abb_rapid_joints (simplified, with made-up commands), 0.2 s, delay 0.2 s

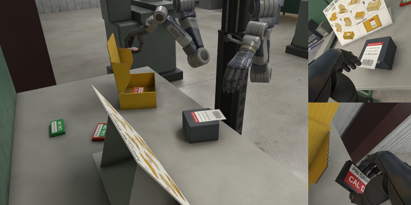R joints -57 32 67 135 -66 -91 18, 341 -358 992, 9 -21 -97, 31 -92 22, 48, tips 14 20 124, 21 83 125, 4 83 125, -13 82 121, -28 81 109. L joints 48 10 -33 132 14 -93 -5, 422 252 952, 17 0 -99, -99 0 -17, 74, tips 15 -2 125, 21 -92 126, 4 -92 125, -13 -92 121, -27 -93 108. Torso joints 575. Base. Camera 1299 652 1380, -65 -60 -46, -66 75 -6
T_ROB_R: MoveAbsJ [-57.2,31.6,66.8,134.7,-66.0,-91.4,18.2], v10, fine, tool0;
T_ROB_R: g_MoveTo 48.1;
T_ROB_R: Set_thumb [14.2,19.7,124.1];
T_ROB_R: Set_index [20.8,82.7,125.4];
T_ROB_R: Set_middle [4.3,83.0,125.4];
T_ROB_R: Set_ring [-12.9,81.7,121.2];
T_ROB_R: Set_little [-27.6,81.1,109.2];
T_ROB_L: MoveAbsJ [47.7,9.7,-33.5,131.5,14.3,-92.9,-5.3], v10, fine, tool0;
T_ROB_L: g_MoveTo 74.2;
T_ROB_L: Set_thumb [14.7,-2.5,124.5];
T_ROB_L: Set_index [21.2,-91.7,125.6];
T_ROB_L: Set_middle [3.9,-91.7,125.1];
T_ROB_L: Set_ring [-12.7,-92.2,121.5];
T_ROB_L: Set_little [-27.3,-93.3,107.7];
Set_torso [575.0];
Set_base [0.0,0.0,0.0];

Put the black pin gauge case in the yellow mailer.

T_ROB_R: MoveAbsJ [-78.6,37.6,60.8,121.6,-100.2,-101.6,37.4], v500, fine, tool0;
T_ROB_R: g_MoveTo 33.6;
T_ROB_R: Set_thumb [14.5,49.6,115.1];
T_ROB_R: Set_index [20.5,64.5,123.3];
T_ROB_R: Set_middle [4.7,73.6,124.0];
T_ROB_R: Set_ring [-12.5,75.9,120.6];
T_ROB_R: Set_little [-27.6,81.0,109.2];
T_ROB_L: MoveAbsJ [47.8,9.7,-33.5,131.5,14.3,-92.7,-5.4], v10, fine, tool0;
T_ROB_L: g_MoveTo 74.4;
T_ROB_L: Set_thumb [14.7,-3.2,124.5];
T_ROB_L: Set_index [21.2,-91.4,125.6];
T_ROB_L: Set_middle [4.0,-91.9,125.1];
T_ROB_L: Set_ring [-12.6,-91.8,121.5];
T_ROB_L: Set_little [-27.3,-92.8,107.6];
Set_base [-0.1,0.0,0.0];
